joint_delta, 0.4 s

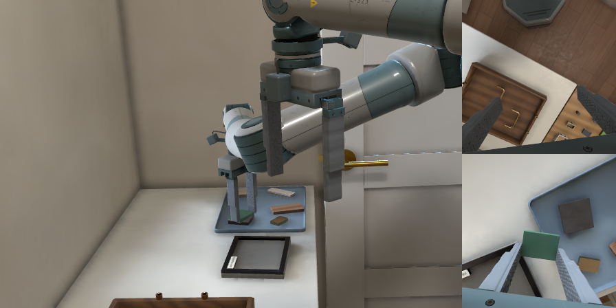R joints 72 12 101 102 109 87 -46, 336 -678 68, 0 0 -100, -95 -32 0, 59. L joints 107 9 -89 82 107 -95 74, 601 -43 398, 0 0 -100, 0 100 0, 128. Torso joints 772. Base. Camera 1104 654 706, -46 -84 -29, -86 50 -7

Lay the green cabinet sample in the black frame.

R506352484589508500408492 L500500500501500501500500 B500500500
